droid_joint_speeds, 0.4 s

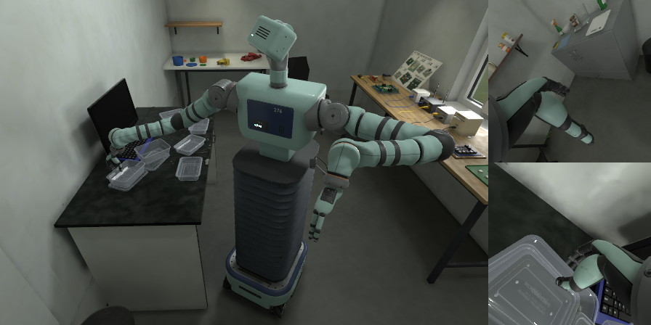R joints 2 51 27 61 52 -81 66, 293 -730 42, -4 20 -98, 21 -96 -21, 26, tips 13 20 104, 18 59 105, 3 59 105. L joints 38 91 -26 134 89 -84 83, 420 300 303, 0 0 -100, -100 0 0, 81, tips 13 10 103, 18 -89 104, 3 -90 105. Torso joints 280. Base. Camera 981 372 881, -72 -39 -57, -48 88 0

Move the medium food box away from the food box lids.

[0.00, 0.00, 0.00, 0.00, 0.00, 0.00, 0.00, 0.85, 0.000, 0.013, 0.000, 0.000, -0.014, 0.000, 0.000, -0.016, 0.000, 0.00, 0.00, 0.00, 0.00, 0.00, 0.00, 0.00, 0.00, 0.000, 0.000, 0.000, 0.000, 0.000, 0.000, 0.000, 0.000, 0.000, 0.000, 0.000, 0.000, 0.000]
